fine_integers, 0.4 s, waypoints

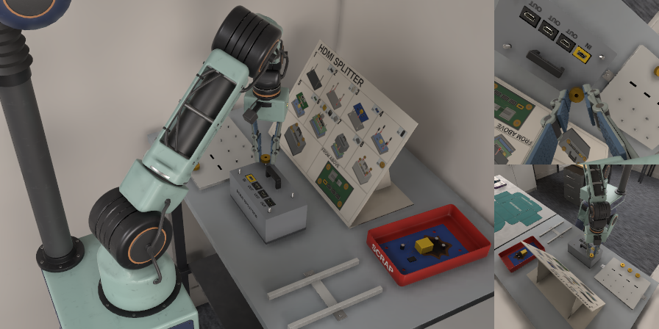R 456 316 969, 1 1 -100, -77 63 0, 24. Base. Camera -137 -770 1970, 34 69 -64, 89 -45 0
45639,31564,96912,-13404,28280,15,2450,0,0,0

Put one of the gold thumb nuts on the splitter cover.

45350,31492,96847,-24557,19408,104,1937,-16,-2,3
